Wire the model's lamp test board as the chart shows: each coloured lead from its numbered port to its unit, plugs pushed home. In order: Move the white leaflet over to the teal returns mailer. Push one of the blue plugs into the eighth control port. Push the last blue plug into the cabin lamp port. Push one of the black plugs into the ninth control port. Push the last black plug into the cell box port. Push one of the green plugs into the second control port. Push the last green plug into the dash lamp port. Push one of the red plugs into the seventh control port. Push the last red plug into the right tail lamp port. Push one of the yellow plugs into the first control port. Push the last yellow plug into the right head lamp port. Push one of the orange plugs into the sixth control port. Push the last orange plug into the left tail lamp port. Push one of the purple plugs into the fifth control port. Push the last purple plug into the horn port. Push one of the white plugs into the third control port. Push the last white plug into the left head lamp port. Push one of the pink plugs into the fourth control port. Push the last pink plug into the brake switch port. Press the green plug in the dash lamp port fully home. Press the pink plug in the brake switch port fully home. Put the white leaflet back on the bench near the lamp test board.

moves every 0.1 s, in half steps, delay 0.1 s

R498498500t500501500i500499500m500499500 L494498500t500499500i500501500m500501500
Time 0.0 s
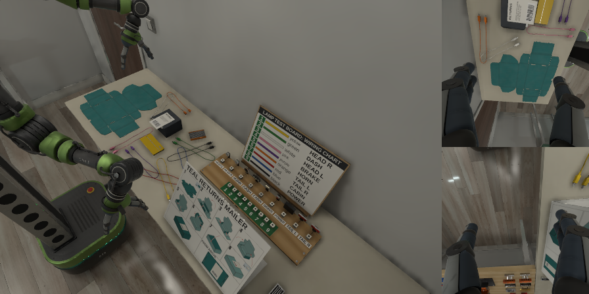C550 R419714352500600500574500567126t500425646i512574647m488574647e351651395 L403666531500600500426500433126t500575645i512426647m488426647e339578517

R504500514502506494500t500509500i500491500m500491500 L498518508502492494500t500491500i500509500m500509500
R514504534504514482500t500512500i500488500m500488500 L508550522504480486500t500488500i500512500m500512500
R520504546504520478500t500511500i500489500m500489500 L512568532506474482500t500489500i500511500m500511500e466598510
R520504546504520478500t500510499i500490499m500490499 L502566530504474482500t500489500i500511500m500511500e446652502
R516500538504518482500t500511500i500489500m500489500 L492550524504478484500t500489500i500511500m500511500
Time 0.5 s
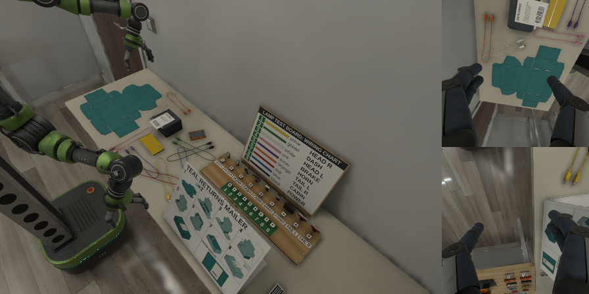C550 R421715357508600501578493562106t500437646i512561647m488561647e349651396 L405673534505600502433505426107t500563646i512438647m488438647e337585518

R512500532506514486500t500511500i500489500m500489500 L484538516502480486500t500489500i500511500m500511500
R510500528506514486500t500512500i500488500m500488500 L484534512502482488500t500489500i500511500m500511500
R514500536506518484500t500511500i500489500m500489500 L476538514502478486500t500489500i500511500m500511500
R522500552506524480500t500511500i500489500m500489500 L458548520502470484500t500489500i500511500m500511500
R528498568508530476500t500511500i500489500m500489500 L432556522498462480500t500489500i500511500m500511500
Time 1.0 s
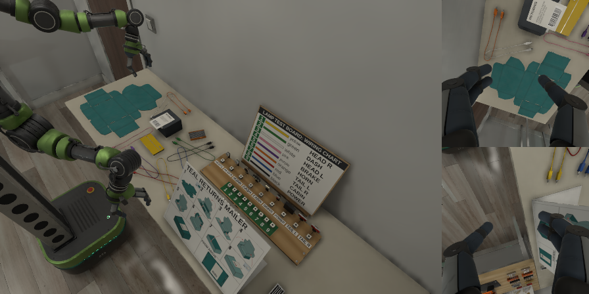C550 R425715364518598503584483552073t500454646i512544647m488544647e347652397 L403682538514599505444512418074t500546646i512455647m488455647e327608517

R530496578510536476500t500504500i500497500m500497500 L408554520496456480500t500489500i500512500m500512500
R528494582512538476500t500514497i500489498m500489498 L390548516494454480500t500488500i500512500m500512500
R528492582512540478500t500503500i500498500m500498500 L376538508490454482500t500488500i500512500m500512500
R528492582512540480500t500513498i500489499m500489499 L368528502488454486500t500487500i500513500m500513500
R528492580512542482500t500497501i500501501m500501501 L362520496484452488500t500487500i500513500m500513500
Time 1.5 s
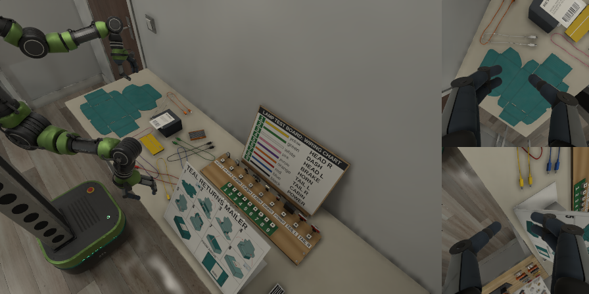C550 R431715379534594502590467529050t500467645i512534646m488534646e344653400 L385692541524597508473514405040t500529646i512472647m488472647e303635513

R528490582510542484500 L360514494482452490500t500492497i500506498m500506498
R528488582510542486500 L360510492480454494500t500496500i500503500m500503500
R528484580508542488500i500502500m500502500 L366506492478454496500t500493498i500505499m500505499
R528482578508542490500 L372502490476456498500t500485495i500512497m500512497
R528480576506542492500 L380502492476456500500t500499500i500502500m500502500
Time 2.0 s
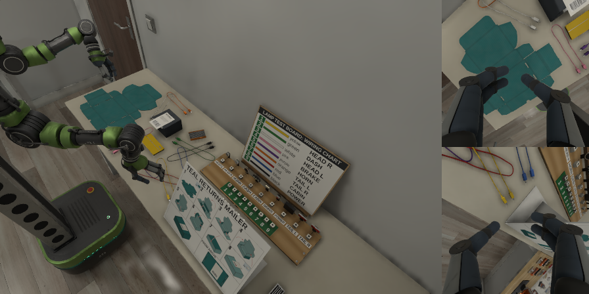C550 R438713395543590496590457501052t500465645i512534647m488534647e343653403 L358694540528596504505503400017t500516645i512482646m488482646e276650504

R530480574506542494500 L386500492474456502500t500505502
R530478574504542494500 L394502496474456502500
R532474574504542494500 L402502498474456502500
R534470574504542494500 L408502502474456504500
R534466574504542494500 L414502504474456504500
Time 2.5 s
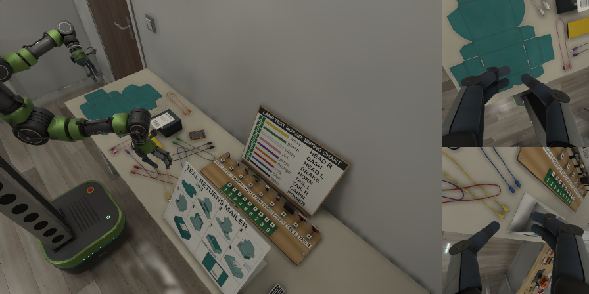C550 R444709409545588486584453474052t500465645i512534647m488534647e347652405 L337695539527596495534486407018t500518645i512483646m488483646e260654495

R534464574504544494500 L420502508474456506500
R534460576504544494500 L424502512474456504500
R534456578504544494500 L428502516474458506500
R536454580504544494500 L428504520474456504500
R536450582506546494500 L430502522474456506500
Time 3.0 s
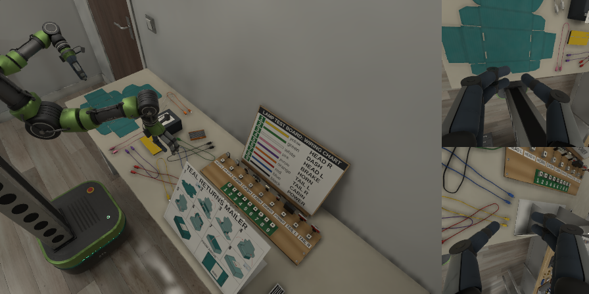C550 R451701424542587475571451450052t500465645i512534647m488534647e355650410 L322695540527595486560472425018t500518646i512483646m488483646e253655488

R534448586508546494500 L432504524476456506500
R532444588508548494500 L432502528476456506500
R530442590510548496500 L432502532478456504500
R530440592510548496500 L432502534478454504500
R528438594512548498500 L430502536478454506500
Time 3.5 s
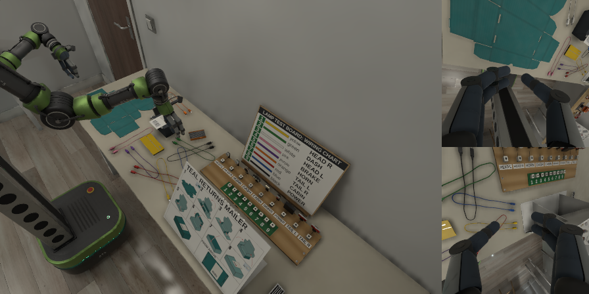C550 R458691441536587466549451428052t500465645i512534647m488534647e365645417 L309696546530593479580464452018t500518646i512483646m488483646e251655484

R526438596512548500500 L430502538480454506500
R524436598514548500500 L426502540480454506500
R522436600514548502500 L424502544482454506500
R518434602514548504500 L420502546482452504500
R516434602514548506500 L418504548482452504500
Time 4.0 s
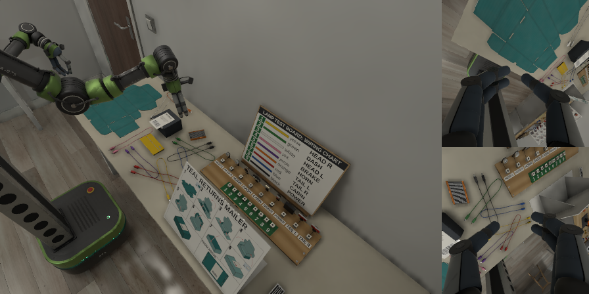C550 R463680460524590463523458412052t500465645i512534647m488534647e375637427 L295696554534591476591462484018t500518646i512483646m488483646e252655484

R512436602514546508500 L414504548482452504500
R510438600512544510500 L408506548482454506500
R506440598512544512500 L404508550482454506500
R502440596510542514500 L396510552484452506500
R498444592508540516500 L390514552484452504500
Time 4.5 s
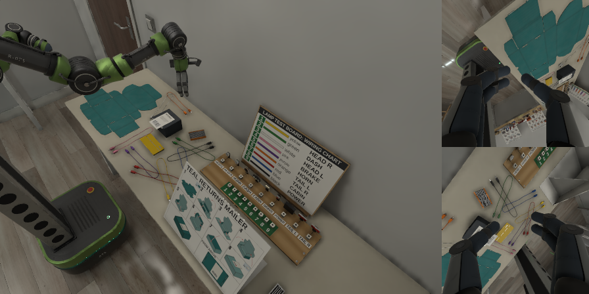C550 R465668480506594466496466406052t500465645i512534647m488534647e386625438 L278697563540589476591464519018t500518646i512483646m488483646e252655487

R496454574504532514500 L404512542486460504500
R494470546502522508500 L436508526
R496484520 L468504512496488502500
R498494504502504500500 L490500502
hold
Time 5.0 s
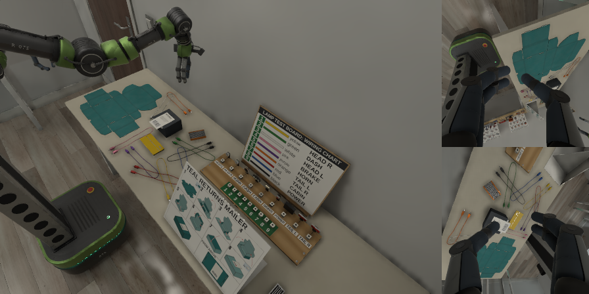C550 R464661492494594468482467407052t500465645i512534647m488534647e392613446 L264699570543588478586468540018t500518646i512483646m488483646e250654493

hold
hold
hold
R496498498
R496498496
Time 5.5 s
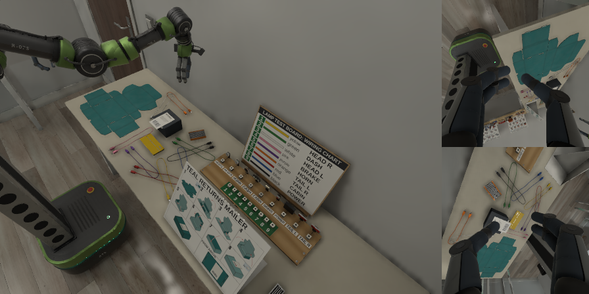C550 R464661492494595468482468407052t500465645i512534647m488534647e392613446 L264699570543588478586468541018t500518646i512483646m488483646e250654492

hold
hold
R498498496
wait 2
B500498499
B500491496
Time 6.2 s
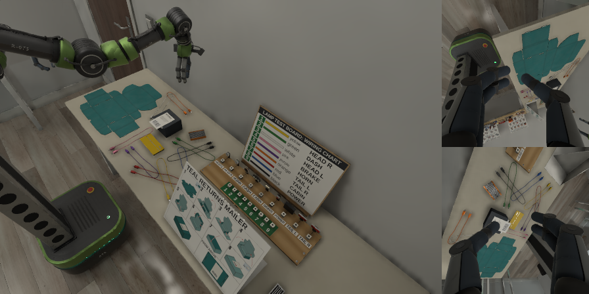C550 R464661491494595468482468407052t500465645i512534647m488534647e392613446 L264699570543588478586468540018t500518646i512483646m488483646e250654492

B499480492
B498469487
B497459483
B497451479
B496443476
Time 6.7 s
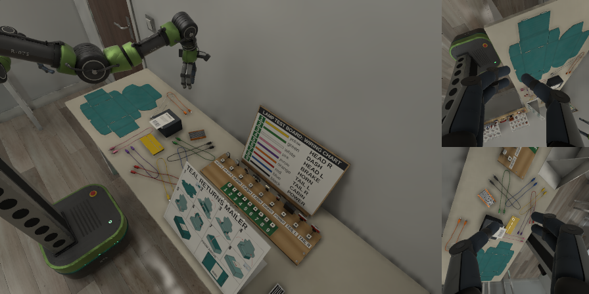C550 R473661477493595468479467408052t500465645i512534647m488534647e400613433 L275700562542588477587468538018t500518646i512483646m488483646e259655484

B496438473
B495433471
B495431470
B494431470
B495432471
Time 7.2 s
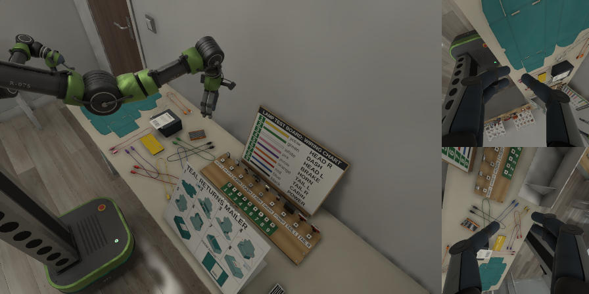C550 R496661431490595469470468410052t500465645i512534647m488534647e418613395 L307699535540588473590468529018t500518646i512483646m488483646e283654460

B495435472
B496439474
B496445476
B497453480
B498462484
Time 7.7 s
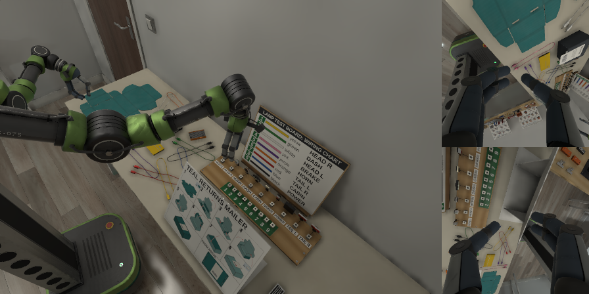C550 R514661383487595471462468413052t500465645i512534647m488534647e433613356 L337699504537588470593468520018t500518646i512483646m488483646e305654433

B499472488
B499482492
hold
hold
hold
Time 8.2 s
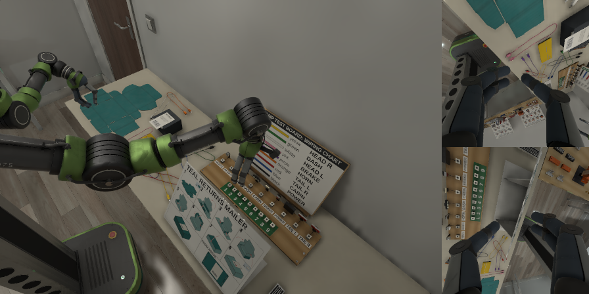C550 R520661363485595471458468415052t500465645i512534647m488534647e438613339 L348699492535588468593468516018t500518646i512483646m488483646e314654421

hold
hold
hold
hold
hold
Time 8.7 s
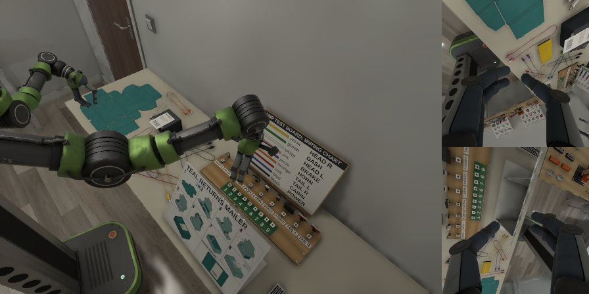C550 R520661365486595471458468415052t500465645i512534647m488534647e438613340 L347699493536588468593468517018t500518646i512483646m488483646e313654421

hold
hold
R484516490500514500500
R470534478500530500500
R456552468500542500500
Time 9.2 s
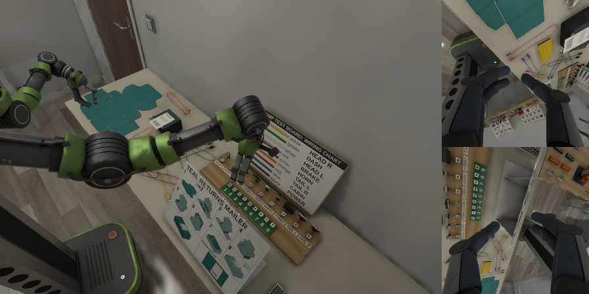C550 R520661364485595471457468416052t500465645i512534647m488534647e438613339 L347699493536588468593468517018t500518646i512483646m488483646e313654421

R450558466500548500500
R444562464500550500500
R446562466500548500500
R458546476500534500500
hold
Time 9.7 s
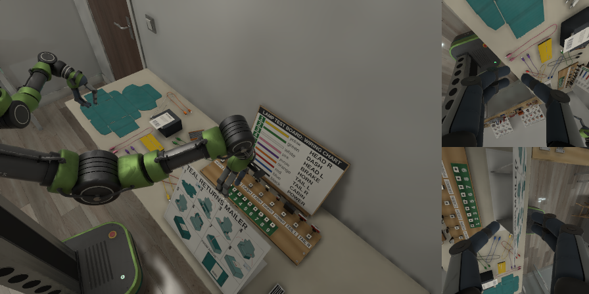C550 R510672358477595477434468432052t500465645i512534647m488534647e429626335 L347699493536588468593468517018t500518646i512483646m488483646e313654421

hold
hold
R498500498
hold
hold
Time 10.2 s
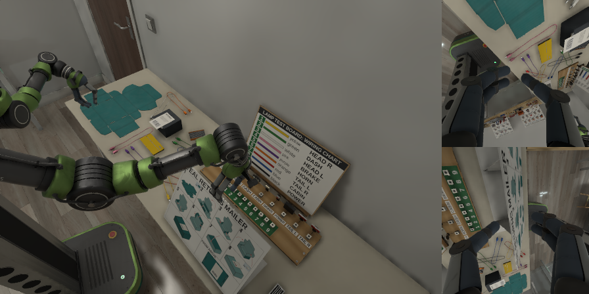C550 R508676357475595479429468438052t500465645i512534647m488534647e426629334 L347699493536588468593468517018t500518646i512483646m488483646e313654421

hold
hold
R498498498
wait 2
R494526500
R490554502
R484570498
R484566494
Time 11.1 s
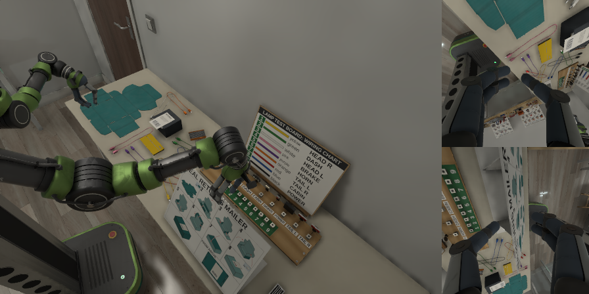C550 R507681357475595479429467438052t500465645i512534647m488534647e425629334 L347699493536588468593468517018t500518646i512483646m488483646e313654421

R484558488
R484556486
R484554486
R484550488
R488538490
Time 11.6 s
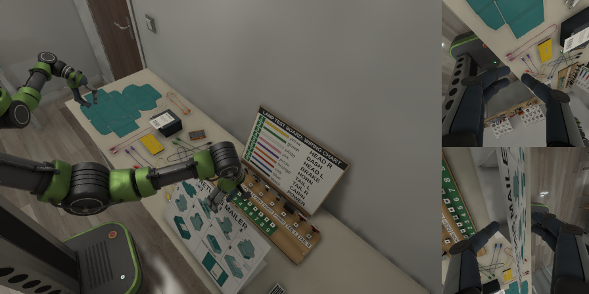C550 R504692355475595479429467438052t500465645i512534647m488534647e422633333 L347699493536588468593468517018t500518646i512483646m488483646e313654421

hold
hold
hold
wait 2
Rt500505500i500495500m500495500
hold
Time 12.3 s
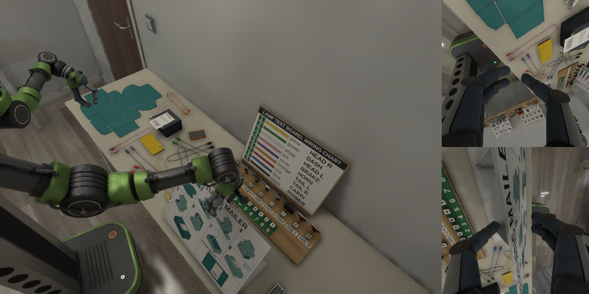C550 R503696354475595479429468438052t500465645i512534647m488534647e421634332 L347699493536588468593468517018t500518646i512483646m488483646e313654421

Rt500505500i500495500m500495500
Rt500505500i500495500m500495500
Rt500505500i500495500m500495500
Rt500505500i500495500m500495500
Rt500505500i500495500m500495500
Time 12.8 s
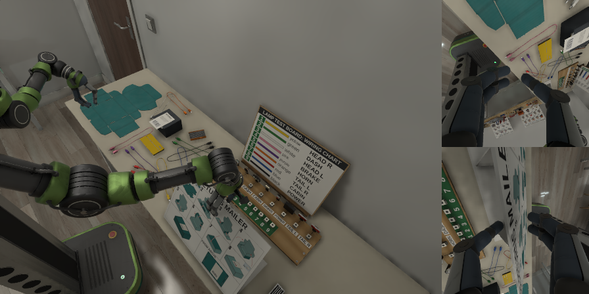C550 R503696354475595479429468438038t500472645i512528647m488528647e421634332 L347699493536588468593468517018t500518646i512483646m488483646e313654421

Rt500505500i500495500m500495500
Rt500505500i500495500m500495500
Rt500505500i500495500m500495500
Rt500505500i500495500m500495500
Rt500505500i500495500m500495500
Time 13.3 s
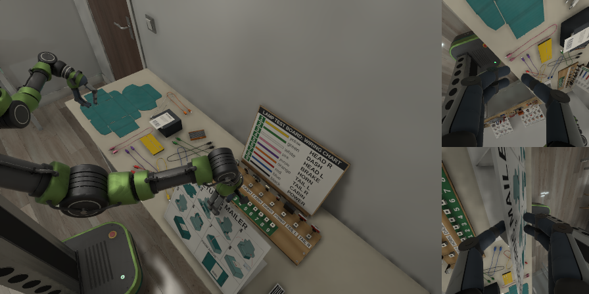C550 R503696354475595479429468438024t500479645i512520647m488520647e421634332 L347699493536588468593468517018t500518646i512483646m488483646e313654421

Rt500505500i500495500m500495500
Rt500505500i500495500m500495500
Rt500505500i500494500m500494500
Rt500505500i500494500m500494500
Rt500505500i500494500m500494500
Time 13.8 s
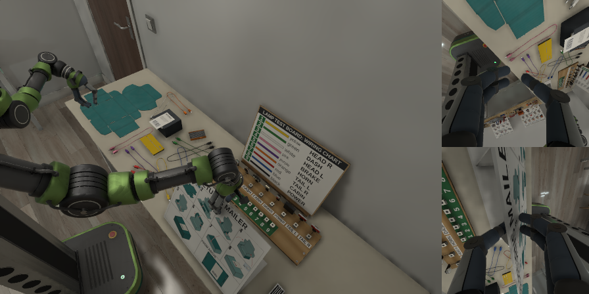C550 R503696354475595479429468438009t500487645i512513647m488513647e421634332 L347699493536588468593468517018t500518646i512483646m488483646e313654421

Rt500505500i500494500m500494500
Rt500505500i500494500m500494500
Rt500504498i500496498m500496498
Rt500510494i500491495m500491495
Rt500517490i500486492m500486492
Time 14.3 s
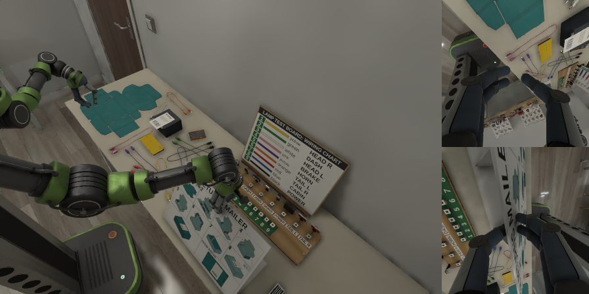C550 R503696354475595479429467438000t500491646i512508647m488508647e421634332 L347699493536588468593468517018t500518646i512483646m488483646e313654421

Rt500518490m500486493
Ri500486494
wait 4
R498496500
hold
hold
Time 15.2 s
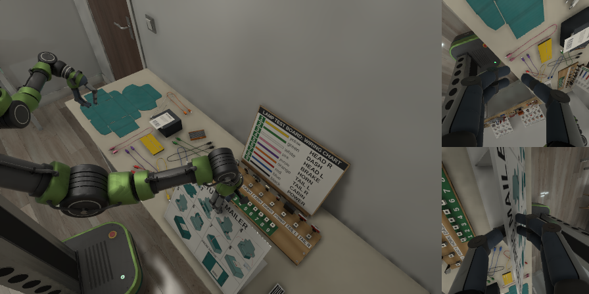C550 R503696354475595479429467438000t500492645i512507646m488507646e421634332 L347699493536588468593468517018t500518646i512483646m488483646e313654421

R486488488
R474478478
R464472468
R460472466
R458472464
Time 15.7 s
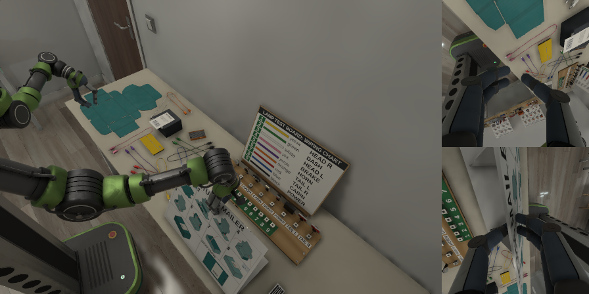C550 R500693351476595479429468438000t500492644i512507646m488507646e418636330 L347699493536588468593468517018t500518646i512483646m488483646e313654421

R458474466
R458476466
R458478466
R460480464
R460478466
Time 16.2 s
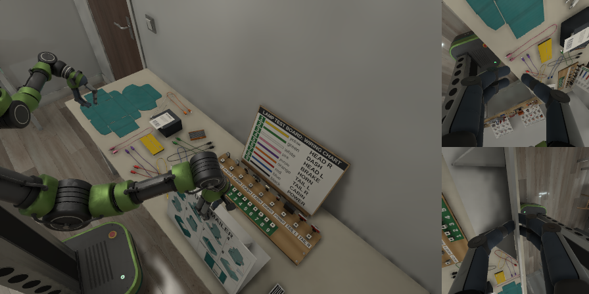C550 R492689345476595479429468438000t500493644i512507647m488507646e410642327 L347699493536588468593468517018t500518646i512483646m488483646e313654421

R470460474
R482440486t500516492i500485492m500486493
R492424494
R498416498
R498412500
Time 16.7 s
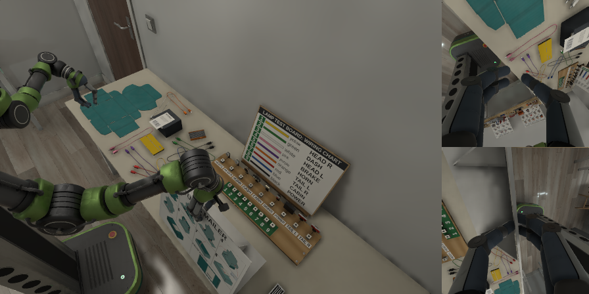C550 R488680341476595479429468438000t500493644i512507646m488507646e406644325 L347699493536588468593468517018t500518646i512483646m488483646e313654421

R498416500
R498438498
R498464498
hold
hold
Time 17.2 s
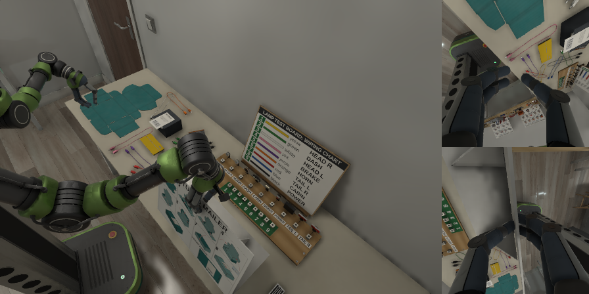C550 R488668341476595479429468438000t500493644i512507646m488507646e410642326 L347699493536588468593468517018t500518646i512483646m488483646e313654421

hold
hold
hold
hold
hold
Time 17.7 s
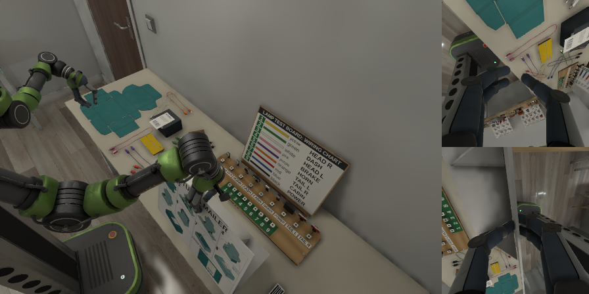C550 R488668341475595479429467438000t500493644i512507646m488507646e410642326 L347699493536588468593468517018t500518646i512483646m488483646e313654421

hold
B500501500
B499504500
R496498500t500515493 B498508500
B496513500
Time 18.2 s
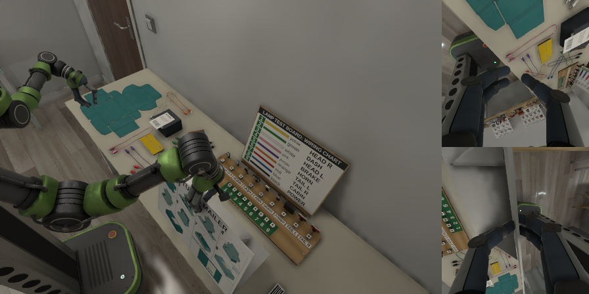C550 R488668341475595479429467438000t500493644i512507646m488507646e410642326 L347699493535588468593468517018t500518646i512483646m488483646e313654422

B495518500
B494523500
B493527500
B492531500
B491535500
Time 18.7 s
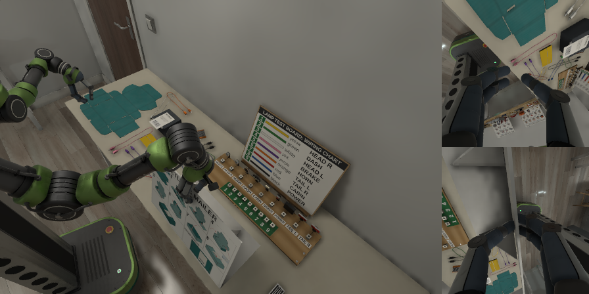C550 R479668350475595479429467438000t500493644i512507646m488507646e403642334 L339699502536588468593468517018t500518646i512483646m488483646e306654429

R498496500 B490540500
B488544500
B487547500
B487550500
B486554500
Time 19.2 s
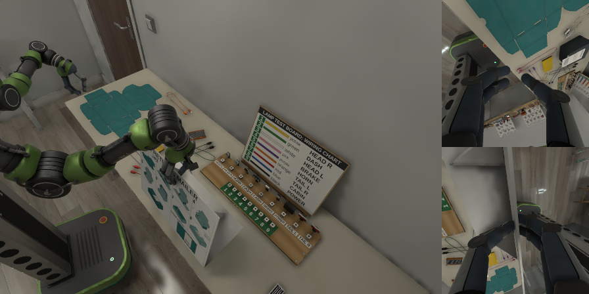C550 R465668366475595479429468438000t500493644i512507646m488507646e389642349 L324699518536588468593468517018t500518646i512483646m488483646e292654445

B485558500
B484561500
B484563500
B483565501
B482568501
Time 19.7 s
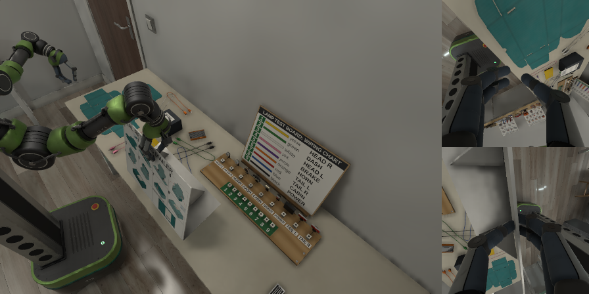C550 R444668390475595479429467438000t500493644i512507646m488507646e369642373 L303699542536588468593468517018t500518646i512483646m488483646e272654468

B482570500
B482572500
B481573500
B480574500
B480574500
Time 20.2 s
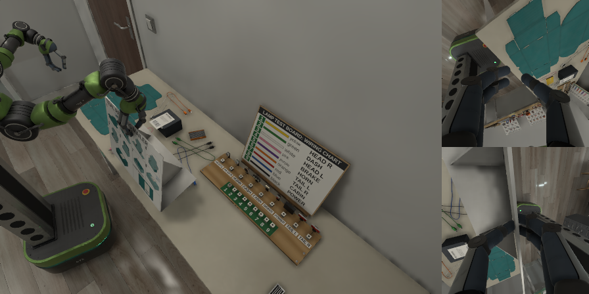C550 R419668419475595479429467438000t500493644i512507646m488507646e344642401 L278699570536588468593468517018t500518646i512483646m488483646e247654496

B480575501
B480576500
B480576500
B481575500
B481575501
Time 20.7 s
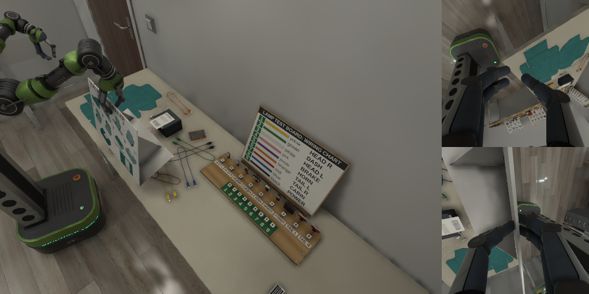C550 R392668449475595479429467438000t500493644i512507646m488507646e317642430 L251699600536588468593468517018t500518646i512483646m488483646e220654526

B481574500
B481573500
B481571500
B482570500
B482567500
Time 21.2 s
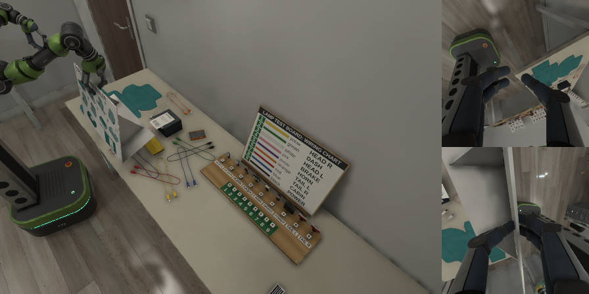C550 R366668478475595479429467438000t500493644i512507646m488507646e291642460 L225699629536588468593468517018t500518646i512483646m488483646e194654555

B483565500
B484562501
B485560500
B485557500
B486554500
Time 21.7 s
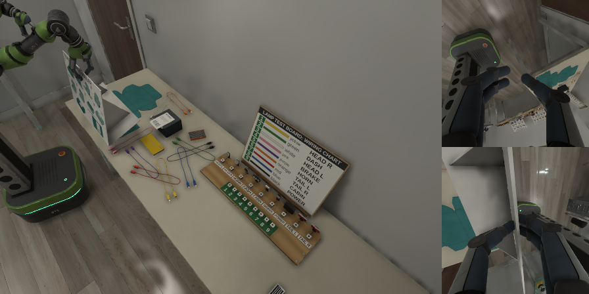C550 R344668503475595479429467438000t500493644i512507646m488507646e269642485 L203699654536588468593468517018t500518646i512483646m488483646e172654581

B487550500
B488547500
B488543500
B489539500
B491535500
